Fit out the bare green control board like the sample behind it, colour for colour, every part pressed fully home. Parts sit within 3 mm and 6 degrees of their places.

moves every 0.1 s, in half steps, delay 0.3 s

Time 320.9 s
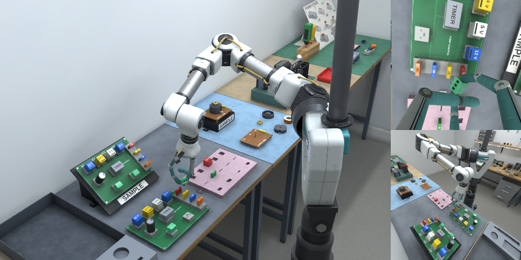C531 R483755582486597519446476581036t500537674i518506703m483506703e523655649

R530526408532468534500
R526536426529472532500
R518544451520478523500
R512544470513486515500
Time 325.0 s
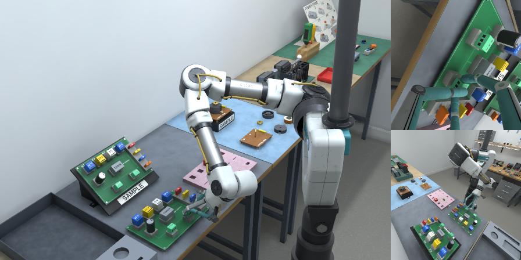C531 R489769555445574539440433544024t500517689i517508703m483508703e495659587

R497512501
R497518501
R497522501500500500500
R498526499
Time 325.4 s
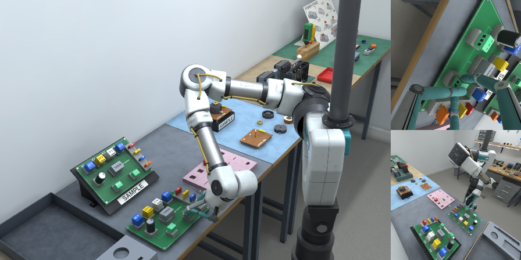C531 R489769555445574539440433544022t500515689i517507703m483507703e495659587

R498528499t500498502
R498528499t500495505
R497532501t500491507
R495530502t500485509
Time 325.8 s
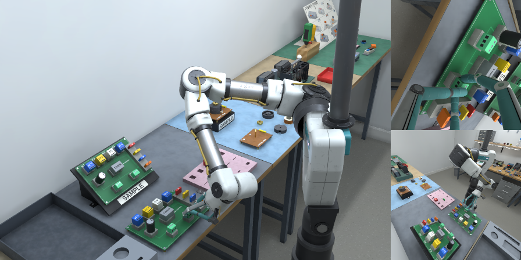C531 R489771555445574539441432544023t500517687i517508703m483507703e495661586

Rt500481510
Rt500482511
R494512504
R494500504
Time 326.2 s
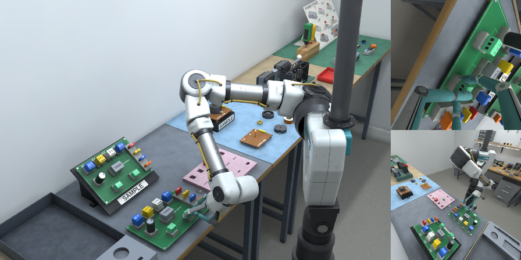C531 R489773555444573540441432543032t500526683i517511703m483512703e494663585

R494488504
R494480504
R496484503t500486508i488498497m514497497
R497490501t500484508i488501497m513501497
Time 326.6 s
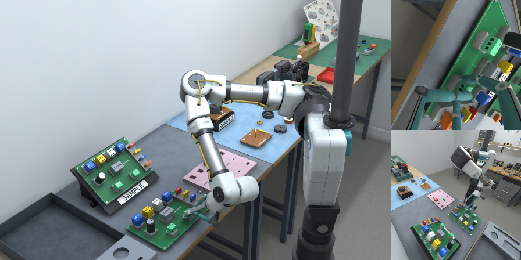C531 R489773555444573540441432543030t500525684i517510703m483511703e494663585

Rt500484507m513503497
Rt500484507
R501500498
Rt500506496i509505500m491505500
